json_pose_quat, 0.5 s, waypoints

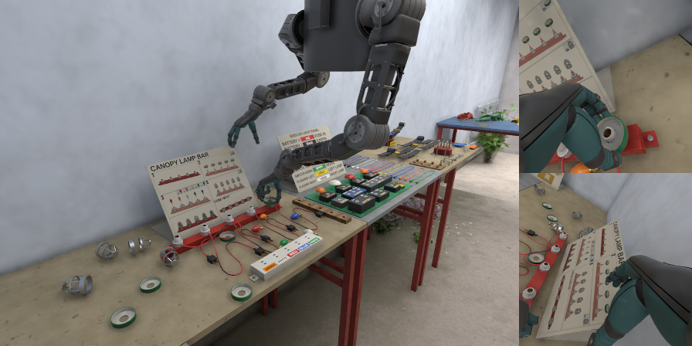R 249 -298 284, 0 0 -100, 100 0 0, 96, tips 15 -12 123, 21 106 124, 4 106 125, -13 107 122. L 197 -178 57, -1 -1 -100, -58 82 0, 52, tips 15 -13 124, 24 -79 125, 6 -79 125, -10 -43 56. Base. Camera 769 884 588, -42 -85 -32, -89 45 -2
{"right": {"position": [0.249, -0.298, 0.284], "rotation": [0.000, 0.707, 0.707, 0.000], "gripper": 0.096, "thumb": [0.015, -0.012, 0.123], "index": [0.021, 0.106, 0.124], "middle": [0.004, 0.106, 0.125], "ring": [-0.013, 0.107, 0.122]}, "left": {"position": [0.197, -0.178, 0.057], "rotation": [0.009, 0.302, -0.953, 0.005], "gripper": 0.052, "thumb": [0.015, -0.013, 0.124], "index": [0.024, -0.079, 0.125], "middle": [0.006, -0.079, 0.125], "ring": [-0.010, -0.043, 0.056]}, "base": [0.000, 0.000, 0.000]}

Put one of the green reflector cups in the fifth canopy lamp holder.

{"right": {"position": [0.253, -0.297, 0.286], "rotation": [0.011, 0.704, 0.710, 0.008]}, "left": {"position": [0.198, -0.178, 0.054], "gripper": 0.037, "thumb": [0.015, -0.024, 0.123], "index": [0.023, -0.073, 0.125], "middle": [0.007, -0.074, 0.124]}}
